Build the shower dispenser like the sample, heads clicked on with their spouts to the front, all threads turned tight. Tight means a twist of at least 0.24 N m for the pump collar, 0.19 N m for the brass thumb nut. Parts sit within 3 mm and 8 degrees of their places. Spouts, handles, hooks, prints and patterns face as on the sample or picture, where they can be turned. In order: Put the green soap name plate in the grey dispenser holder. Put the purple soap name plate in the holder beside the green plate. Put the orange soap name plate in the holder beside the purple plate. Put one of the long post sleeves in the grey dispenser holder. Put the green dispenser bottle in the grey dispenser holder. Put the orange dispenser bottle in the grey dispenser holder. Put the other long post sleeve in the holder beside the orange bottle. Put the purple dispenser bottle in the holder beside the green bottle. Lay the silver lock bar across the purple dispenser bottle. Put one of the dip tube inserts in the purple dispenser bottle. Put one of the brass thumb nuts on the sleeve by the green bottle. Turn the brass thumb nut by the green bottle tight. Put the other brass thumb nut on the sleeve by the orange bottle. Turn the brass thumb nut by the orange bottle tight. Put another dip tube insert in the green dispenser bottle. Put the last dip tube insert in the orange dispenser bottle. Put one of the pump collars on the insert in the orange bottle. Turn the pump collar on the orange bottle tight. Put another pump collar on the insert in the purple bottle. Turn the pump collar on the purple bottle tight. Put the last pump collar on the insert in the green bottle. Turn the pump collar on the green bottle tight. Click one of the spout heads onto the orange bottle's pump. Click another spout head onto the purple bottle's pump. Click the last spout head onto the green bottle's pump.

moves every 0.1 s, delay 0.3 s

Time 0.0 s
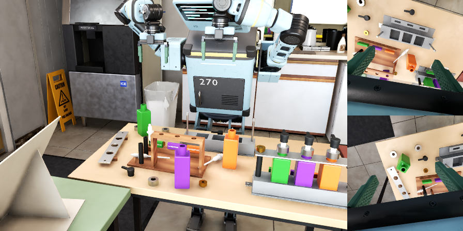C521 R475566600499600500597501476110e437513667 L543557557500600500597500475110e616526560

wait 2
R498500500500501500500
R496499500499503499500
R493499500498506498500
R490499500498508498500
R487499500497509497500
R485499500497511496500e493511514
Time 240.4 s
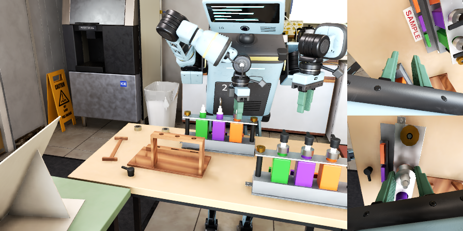C521 R562610539499600499507499400035e496523560 L607588494500600501420501440027e668532542

hold
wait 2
R500499500500477500500
R500499500500454500500e492512495
R500500500500446500500
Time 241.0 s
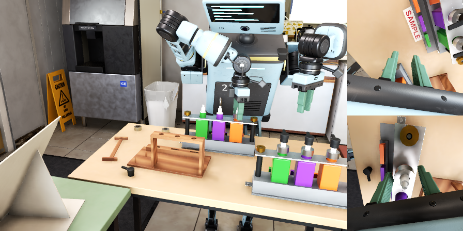C521 R562610539499600499507499400048e496523560 L607588494500600501420501440027e668532542

R500500500500446500500
R500500500500445500500e493515494
R500500500500445500500
R500500500500444500500e495514495
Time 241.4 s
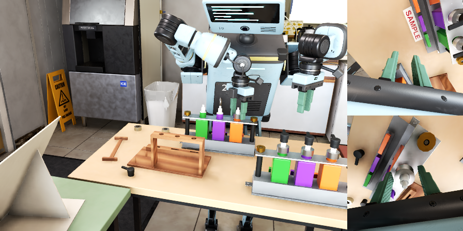C521 R562610539499600499565500424048e493530557 L607588494500600501420501440027e668532542

R500500500500445500500
R500500500500445500500e497512496
R500500500500445501500
R500500500500445501500
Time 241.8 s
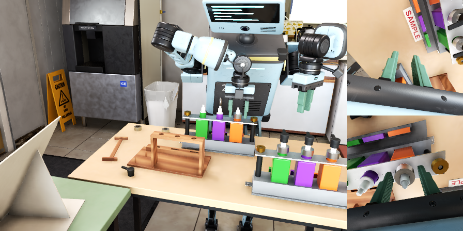C521 R562610539500600499600500497048e490536555 L607589494500600501420501440027e668532542

R500499500500445500500e497510497
R500500500500445500500
R500500500500445500500
R500500500500445500500e498511497
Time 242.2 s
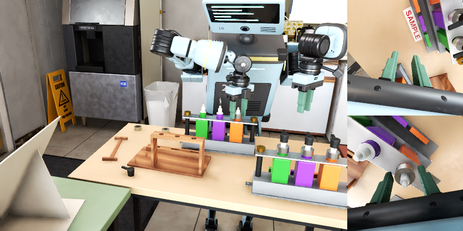C521 R563610539499600499571501571048e489541554 L607588494500600501420501440027e668532542

R500500500500445500500
R500500500500445500500e500507498
R500500500500445500500
R500499500499445500500
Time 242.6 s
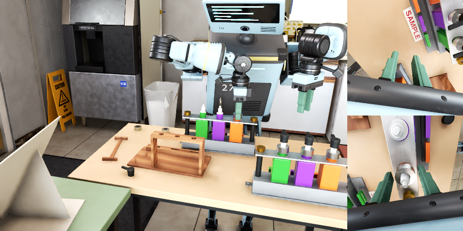C521 R562609539500600499496501600048e487546552 L607588494500600501420501440027e668532542

R500500500500449500500e499509498
R500500500500468500500
R500500500500488500500
hold
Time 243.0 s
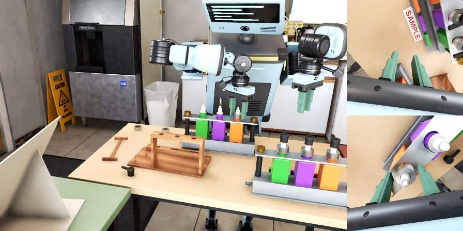C521 R563609539500600499425500566048e487550551 L607588494500600501420501440027e668532542

hold
R500500500500501500483
hold
hold
